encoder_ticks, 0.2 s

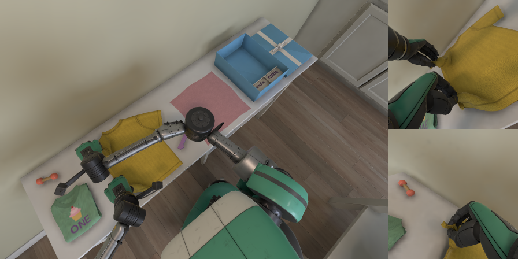R joints 111 11 -84 78 51 -81 83, 675 55 76, 12 13 -98, 97 -21 9, 3, tips 15 41 122, 20 58 125, 4 59 125, -12 55 122, -28 57 109. L joints 113 43 -87 127 58 -89 66, 501 68 50, 5 19 -98, -97 26 0, 0, tips 17 -49 121, 18 -60 127, 4 -52 124, -12 -49 122, -28 -51 109. Torso joints 106. Base. Camera 286 -67 759, 19 -28 -94, -82 -57 1
3310,2178,1095,2939,2625,1124,2989,3,15,41,122,20,58,125,4,59,125,-12,55,122,-28,57,109,3339,2532,1060,3497,2710,1038,2795,0,17,-49,121,18,-60,127,4,-52,124,-12,-49,122,-28,-51,109,106,0,0,2048

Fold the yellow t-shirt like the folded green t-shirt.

3308,2226,1117,2988,2636,1112,3007,0,17,52,118,20,49,122,4,55,124,-12,55,122,-28,56,109,3349,2499,1056,3489,2705,1009,2804,0,20,-71,109,20,-36,118,4,-47,121,-12,-49,122,-28,-51,109,106,0,0,2048
